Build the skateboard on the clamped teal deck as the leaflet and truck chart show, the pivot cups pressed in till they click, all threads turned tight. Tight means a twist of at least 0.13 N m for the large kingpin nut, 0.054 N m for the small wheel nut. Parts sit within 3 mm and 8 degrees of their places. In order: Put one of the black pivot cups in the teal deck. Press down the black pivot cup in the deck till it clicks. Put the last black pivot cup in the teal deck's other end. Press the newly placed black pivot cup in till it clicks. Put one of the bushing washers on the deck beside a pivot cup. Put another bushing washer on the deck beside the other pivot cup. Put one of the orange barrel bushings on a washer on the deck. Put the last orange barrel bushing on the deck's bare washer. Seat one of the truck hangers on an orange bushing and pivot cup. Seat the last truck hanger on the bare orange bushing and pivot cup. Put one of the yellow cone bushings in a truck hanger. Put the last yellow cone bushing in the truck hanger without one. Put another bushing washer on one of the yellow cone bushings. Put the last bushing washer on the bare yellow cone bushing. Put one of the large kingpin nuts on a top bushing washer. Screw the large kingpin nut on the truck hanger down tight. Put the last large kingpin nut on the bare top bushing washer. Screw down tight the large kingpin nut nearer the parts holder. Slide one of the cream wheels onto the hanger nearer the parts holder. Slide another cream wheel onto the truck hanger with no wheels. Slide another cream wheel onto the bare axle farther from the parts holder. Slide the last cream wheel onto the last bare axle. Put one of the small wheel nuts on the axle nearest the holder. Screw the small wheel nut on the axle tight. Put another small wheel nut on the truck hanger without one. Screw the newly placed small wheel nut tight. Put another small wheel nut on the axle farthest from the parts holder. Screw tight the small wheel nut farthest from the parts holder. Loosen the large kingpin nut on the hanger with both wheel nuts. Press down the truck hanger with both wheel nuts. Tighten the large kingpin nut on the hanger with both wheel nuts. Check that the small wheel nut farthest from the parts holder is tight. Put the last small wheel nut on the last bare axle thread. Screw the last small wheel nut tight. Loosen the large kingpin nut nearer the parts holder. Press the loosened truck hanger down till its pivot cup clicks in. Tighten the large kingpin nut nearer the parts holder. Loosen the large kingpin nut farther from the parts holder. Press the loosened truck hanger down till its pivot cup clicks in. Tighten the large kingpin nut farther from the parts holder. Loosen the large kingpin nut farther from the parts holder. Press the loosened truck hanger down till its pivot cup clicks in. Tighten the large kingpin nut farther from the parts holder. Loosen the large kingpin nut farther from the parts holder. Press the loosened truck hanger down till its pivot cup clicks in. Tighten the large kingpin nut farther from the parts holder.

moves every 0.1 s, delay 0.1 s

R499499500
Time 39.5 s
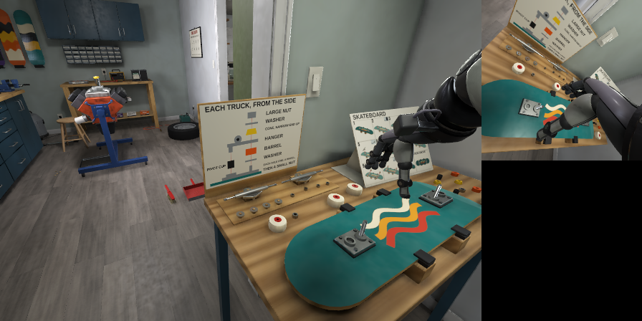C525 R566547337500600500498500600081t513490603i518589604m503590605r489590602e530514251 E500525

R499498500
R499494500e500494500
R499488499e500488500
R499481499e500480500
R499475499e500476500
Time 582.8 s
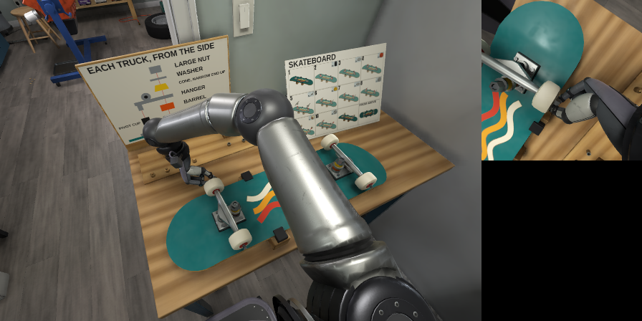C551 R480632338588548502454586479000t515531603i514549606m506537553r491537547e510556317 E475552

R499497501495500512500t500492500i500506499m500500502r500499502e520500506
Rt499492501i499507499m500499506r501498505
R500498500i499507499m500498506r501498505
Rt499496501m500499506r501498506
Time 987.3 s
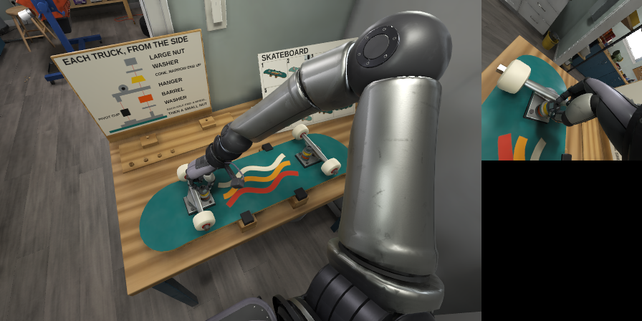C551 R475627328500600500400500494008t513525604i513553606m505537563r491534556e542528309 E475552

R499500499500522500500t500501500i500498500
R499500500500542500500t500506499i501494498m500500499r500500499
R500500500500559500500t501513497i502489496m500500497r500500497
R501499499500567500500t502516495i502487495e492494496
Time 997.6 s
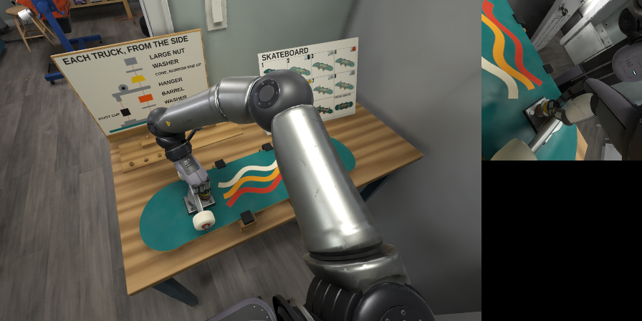C551 R475627328500600500565500424005t515527604i514551606m506538552r491536547e516548317 E475552

R500499500500486500500t499497500i499502499
R499499500500486500500t500496499i500503499
R499499499500485500500t500495500i500505499m500500502r500499502
R500499499501477500500t499496500i500505500m500498504r500499504
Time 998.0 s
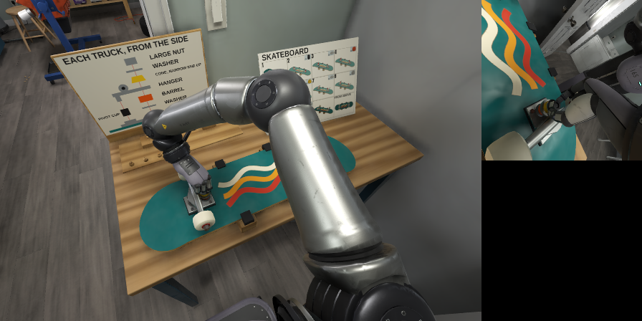C551 R475627328499600500576500435011t514523604i513555605m506538552r491536547e514548316 E475552

R500499499501461500500m500499507r500499504
R501499499500447500500m500499506r500499505
R500499499500439499500m499500505r500499504
R500499499500436499500m499500504r500499504e498479489
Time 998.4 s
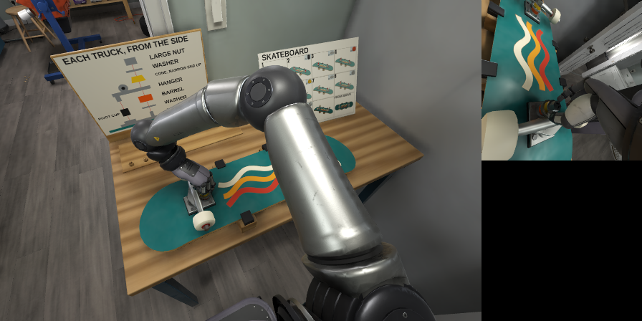C551 R475627328499600500597501474015t513520604i513559605m506537559r492535552e512546315 E475552

R500499499500435500500m500500502
R500499499500435500500
R500499499500435500500m500500501
R500499499500436500500
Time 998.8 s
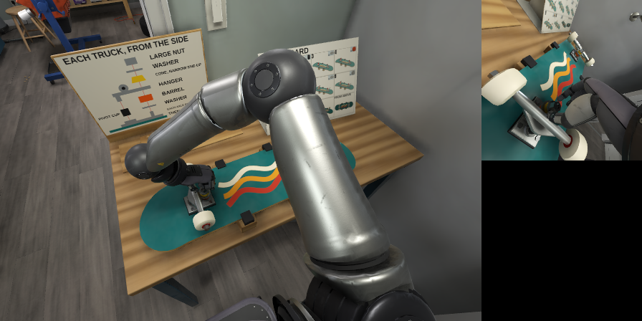C551 R475627328500600499588500547015t513520604i513559605m505536562r492534555e513539312 E475552

R500499499500436500500
R499499499500447500500
R499499498500466500500
hold
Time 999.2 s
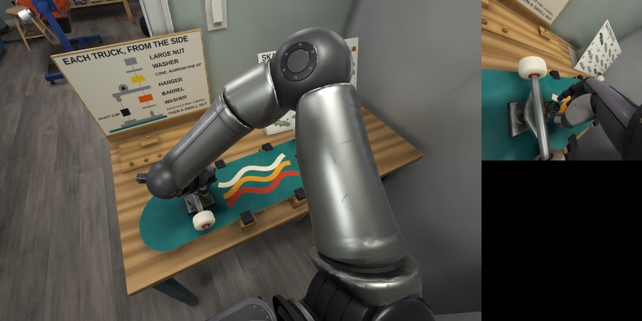C551 R475627328500600499539501592015t513520604i513559605m505536562r492534555e521533310 E475552

hold
hold
hold
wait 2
R500500500
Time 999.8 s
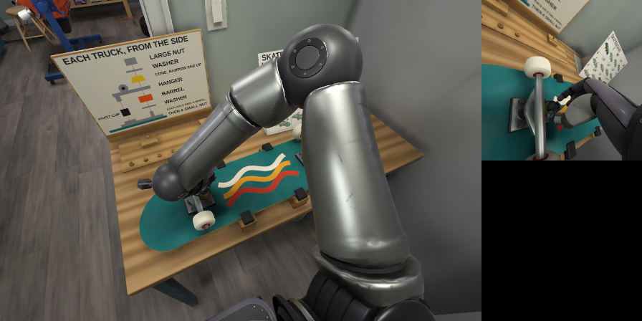C551 R475627328500600499532501595015t513520604i513559605m505536562r492534555e523532310 E475552

R501500500
hold
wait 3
Rt499504500i500496500
R499500499501501500500
